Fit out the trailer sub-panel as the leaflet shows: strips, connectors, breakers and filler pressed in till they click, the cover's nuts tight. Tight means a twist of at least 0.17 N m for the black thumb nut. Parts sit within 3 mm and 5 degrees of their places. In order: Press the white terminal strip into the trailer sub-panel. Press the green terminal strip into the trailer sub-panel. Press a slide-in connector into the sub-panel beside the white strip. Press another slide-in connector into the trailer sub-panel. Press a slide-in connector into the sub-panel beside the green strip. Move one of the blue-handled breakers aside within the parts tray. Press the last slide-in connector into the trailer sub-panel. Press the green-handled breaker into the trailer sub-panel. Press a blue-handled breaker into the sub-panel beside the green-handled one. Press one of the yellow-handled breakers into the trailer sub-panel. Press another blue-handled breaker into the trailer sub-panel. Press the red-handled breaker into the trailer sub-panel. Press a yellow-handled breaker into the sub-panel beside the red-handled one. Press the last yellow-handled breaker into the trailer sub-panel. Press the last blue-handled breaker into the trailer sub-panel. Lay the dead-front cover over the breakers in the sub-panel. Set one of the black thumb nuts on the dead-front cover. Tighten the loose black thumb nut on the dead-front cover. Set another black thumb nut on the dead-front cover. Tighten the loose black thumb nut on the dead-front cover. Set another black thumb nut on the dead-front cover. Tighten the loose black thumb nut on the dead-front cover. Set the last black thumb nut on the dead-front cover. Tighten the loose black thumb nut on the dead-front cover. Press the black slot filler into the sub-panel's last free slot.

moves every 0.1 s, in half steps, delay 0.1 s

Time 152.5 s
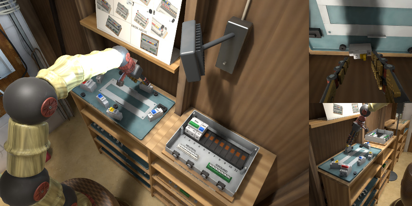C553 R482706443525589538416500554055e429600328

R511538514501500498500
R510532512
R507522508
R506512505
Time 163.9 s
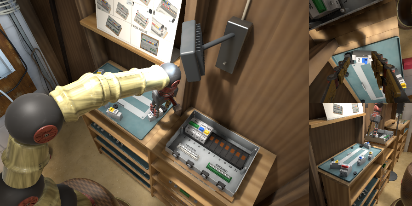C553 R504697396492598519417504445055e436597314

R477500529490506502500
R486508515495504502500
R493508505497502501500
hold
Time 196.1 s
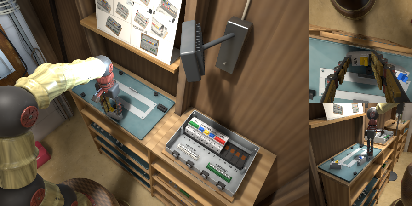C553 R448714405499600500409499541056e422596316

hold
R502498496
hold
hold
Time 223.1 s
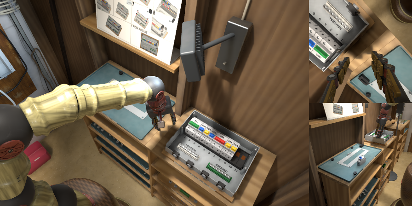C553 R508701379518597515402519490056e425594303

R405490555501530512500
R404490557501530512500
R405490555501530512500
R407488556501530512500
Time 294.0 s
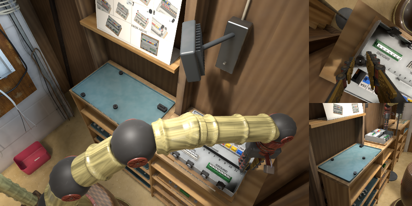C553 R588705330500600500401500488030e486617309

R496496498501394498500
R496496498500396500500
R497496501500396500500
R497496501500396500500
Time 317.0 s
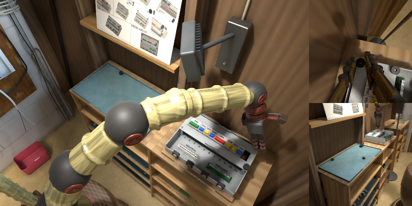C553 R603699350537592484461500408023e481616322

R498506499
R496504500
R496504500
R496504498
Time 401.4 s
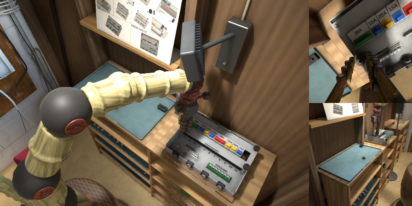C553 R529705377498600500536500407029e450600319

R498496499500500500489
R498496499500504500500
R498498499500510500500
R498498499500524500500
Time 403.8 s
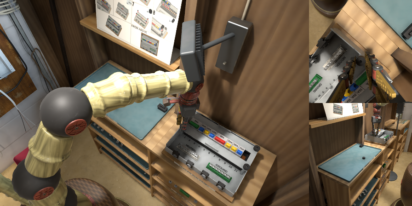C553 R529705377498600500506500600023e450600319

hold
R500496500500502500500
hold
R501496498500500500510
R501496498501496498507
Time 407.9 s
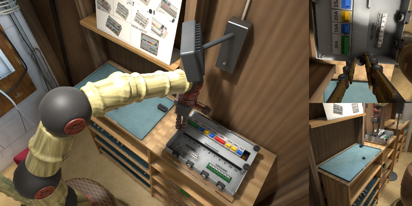C553 R529705377499600500441499419023e450600319

R499496497499602502500
R499496497499602502500
R498496499498602499500
R498496499498602499500
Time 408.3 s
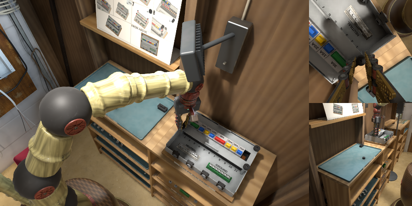C553 R529705377498600500401498483023e450600319

R498496499498602499500
R498496499500602500500
R498496499500602500500
R498496499498602499500
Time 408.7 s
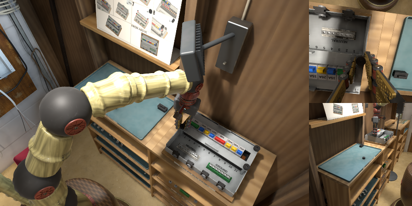C553 R529705377498600500417499556023e450600319

R498496499498602499500
R498496499498602499500
R498496499498602499500
R500496500498596499500
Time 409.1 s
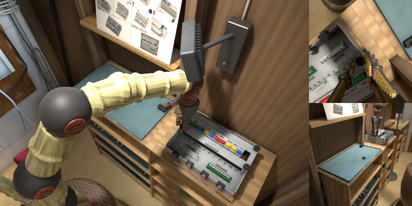C553 R529705377498600500480500598023e450600319

R500496500500560500500
hold
hold
R500496500501500498500
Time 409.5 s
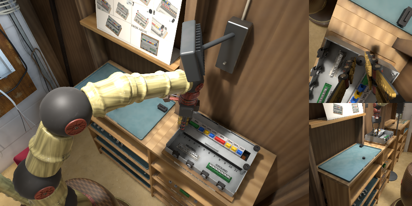C553 R529705377498600500516500599023e450600319

hold
hold
R500496500500496500510
R500496500500488500506
R500496500501474498500
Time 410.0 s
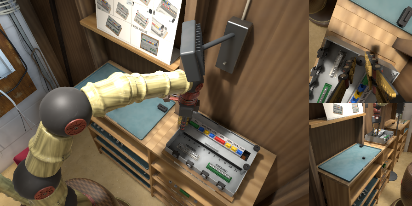C553 R529705377498600500515501599023e450600319

R500496500501456498500
R498496499501430498500
R498496499502408501500
R496496498502398501500
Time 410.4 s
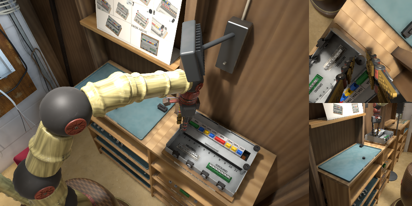C553 R529705377499600500474500596029e450600319

R499498497502398501500
R499498497500398500500
R498496499500398500500
R497496501502398501500
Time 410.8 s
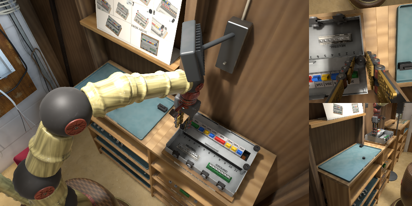C553 R529705377498600499414499551029e450600319

R498496499502398501500
R499498497503398499500
R498498499503398499500
R498496499502398501500
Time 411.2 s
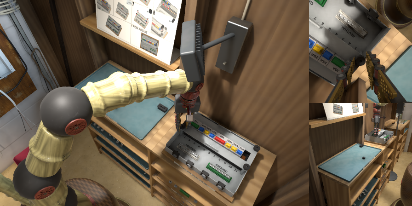C553 R529705377498600500401498486029e450600319

R498496499500398500500
R498498499501398498500
R498496499502398501500
R498496499502400501500
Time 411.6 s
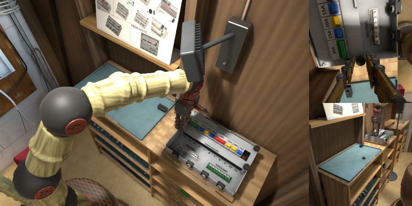C553 R529705377498600500438499421029e450600319

R499496497502400501500
R496496498502398501500
R498496499503404499500
R498496499501440498500
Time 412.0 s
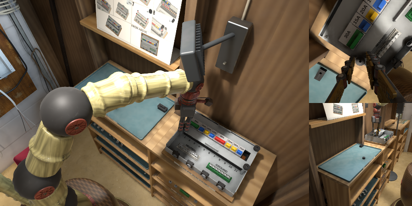C553 R529705377498600500510500400029e450600319

hold
R498496499500498500500
hold
R498498499500500500489
R498498499500504500500
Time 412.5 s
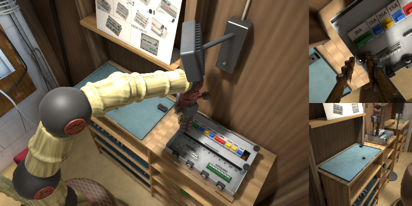C553 R529705377498600500536500407029e450600319

R498498499500510500500
R499496497500526500500
R499496497500542500500
R499496497498568499500
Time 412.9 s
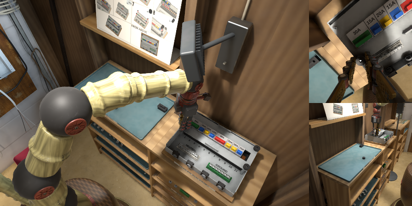C553 R529705377498600500527500404023e450600319

R499496497498590499494
R499496497498600499500
R499496497498602499500
R499496497498602499500
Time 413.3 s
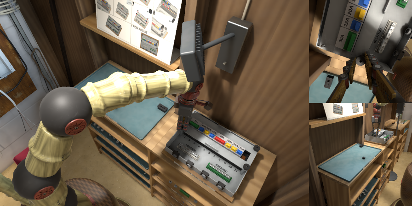C553 R529705377498600500466499406023e450600319

R499496497498602499500
R498496499498602499500
R498496499497602501500
R498496499497602501500
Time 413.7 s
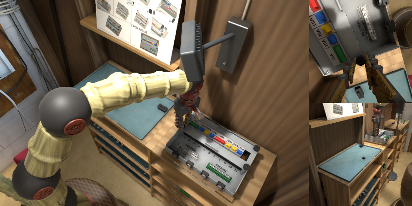C553 R529705377499600500407499464023e450600319

R498496499498602499500
R498496499498602499500
R498496499500602500500
R498496499500602500500
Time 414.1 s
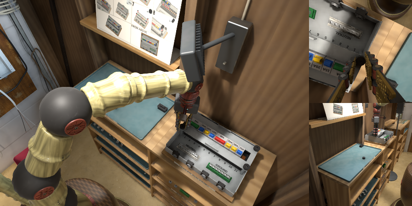C553 R529705377498600500405499530023e450600319

R498496499498602499500
R498496499498602499500
R498496499498602499500
R500496500498602499500
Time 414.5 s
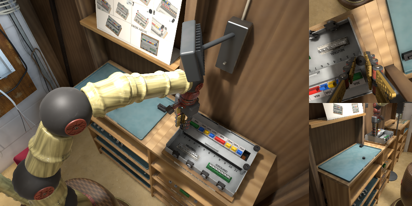C553 R529705377498600500461499592023e450600319

R500496500498596499500
R500496500499560497500
R501496498501522498500
hold
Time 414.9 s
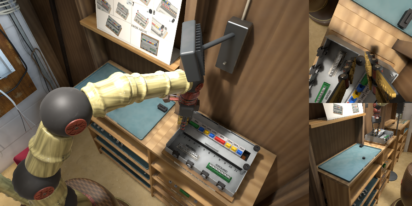C553 R529705377498600500514501599023e450600319

hold
R500496500500494500510
R500496500500488500507
R501496498501474498500
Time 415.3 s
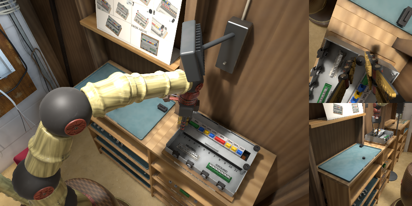C553 R529705377498600500514501599023e450600320

R501496498501456498500
R501496498501430498500
R498496499502408501500
R496496498502398501500
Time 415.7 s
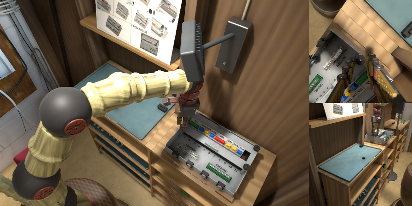C553 R530705377499600500474500597030e450600319

R498496499502398501500
R498498499500398500500
R498498499500398500500
R498498499502398501500
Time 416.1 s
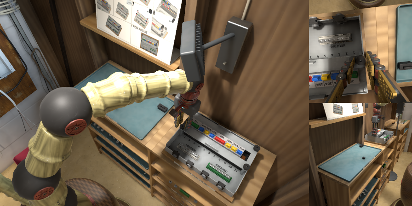C553 R529705377498600500419499559030e450600319

R499496497503398499500
R499496497503398499500
R496496498502398501500
R498498499500398500500
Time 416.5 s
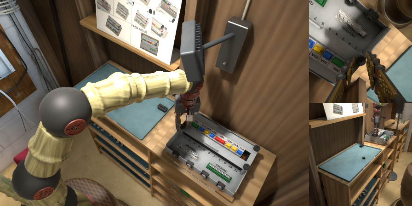C553 R529705377498600500401498486030e450600319

R498498499500398500500
R498496499502398501500
R498496499502398501500
R498496499503398499500
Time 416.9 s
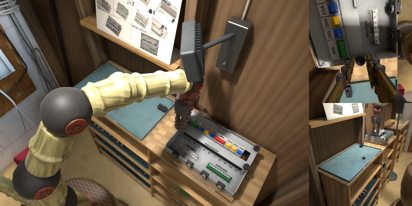C553 R529705377498600500438498421030e450600319

R498496499503398499500
R498496499502398501500
R498496499500406500500
R498498499500442500500
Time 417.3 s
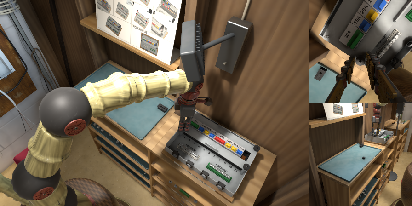C553 R529705377498600500519500402030e450600319

R496496498500480500500
hold
hold
R498498499500504500484
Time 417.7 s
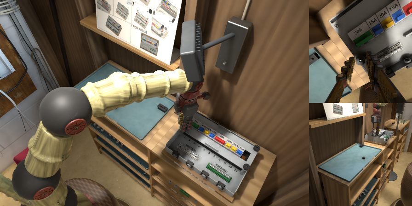C553 R529705377498600499536500407030e450600319

R498498499500510500500
R498498499500524500500
R499496497500542500500
R499496497501568498500
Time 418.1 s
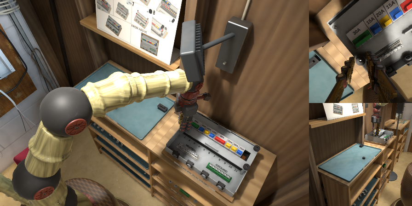C553 R529705377498600499523500403030e450600319

R498496499499590497500
R499496497498600499500
R499496497497600501500
R499496497498600499500
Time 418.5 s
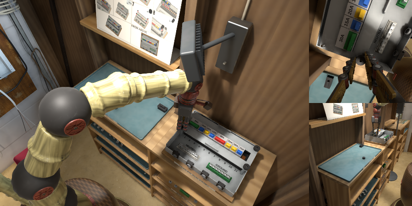C553 R529705377499600500466499406023e449600319

R499496497498600499500
R499496497498602499500
R499496497500602500500
R498496499498602499500
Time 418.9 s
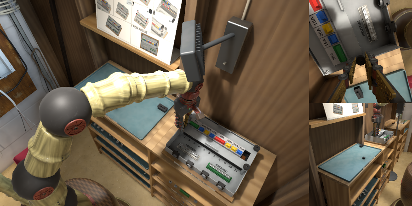C553 R529705377498600500411499454023e450600319

R498496499498602499500
R499496502500602500500
R500496500500604500500
R500496500500606500500
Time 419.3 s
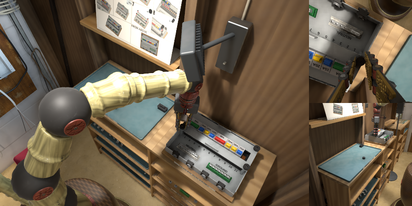C553 R529705377499600500404499527023e449600319

R498496499500602500500
R498496499500602500500
R500498500500596500500
R501498498500562500500
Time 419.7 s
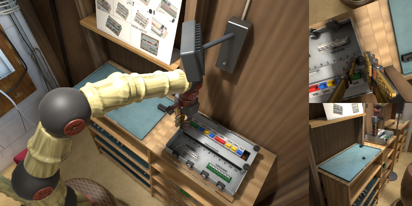C553 R529705377498600500457500590024e450600319

hold
hold
hold
R498498499500502500511
hold
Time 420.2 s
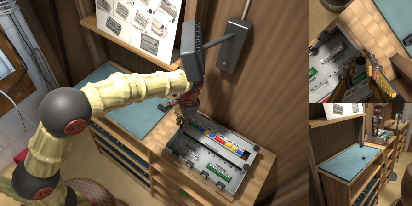C553 R529705377498600500474499596022e450600319

hold
hold
R498496499
hold
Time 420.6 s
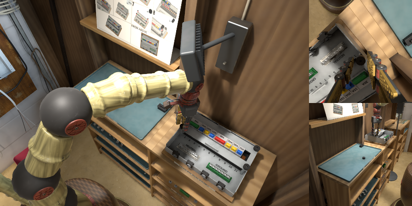C553 R529705377498600500474499597034e450600319

R488494496
R475494492
R456492494
R439494501500498500500
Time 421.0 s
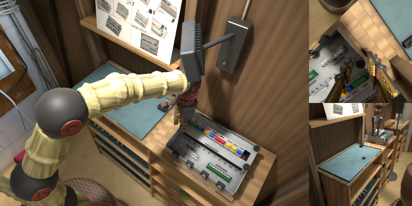C553 R525704376498600500474499597034e446599317

R428500510500496500500
R423506519
R427510521500500500500
R438512516500502500500
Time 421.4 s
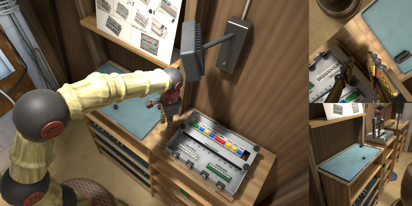C553 R509706380499600500473500596034e437597315

R453512510
R468508506
R479504501
R492500498502502501500
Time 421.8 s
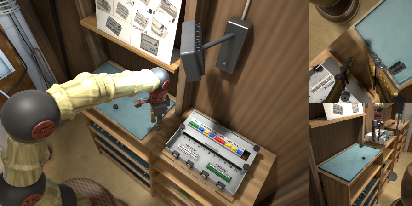C553 R501709382499600500474500596034e435596314

Re507494508
R501496498
hold
hold
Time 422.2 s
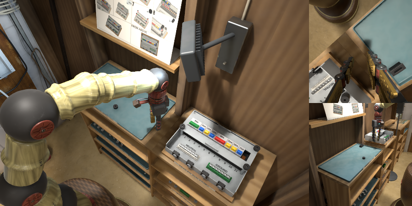C553 R501709382499600500474500597034e434595314

hold
B499501500
B493506500
B482514500
B470522500
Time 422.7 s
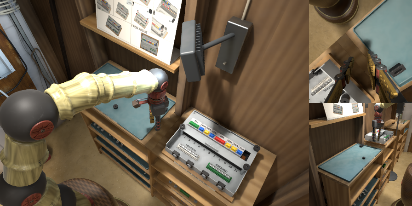C553 R498709380498600500474500597034e430595312

B462527500
B460529500
B464526500
B472521500
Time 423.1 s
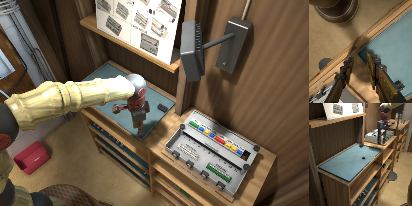C553 R477708373499600500474499597034e411595305

B483512500
hold
hold
hold
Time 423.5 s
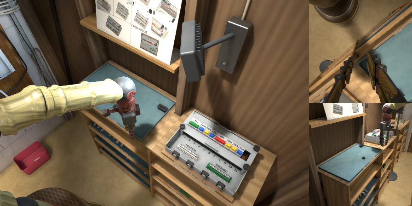C553 R473709371499600500474500597034e407596304

hold
hold
hold
hold
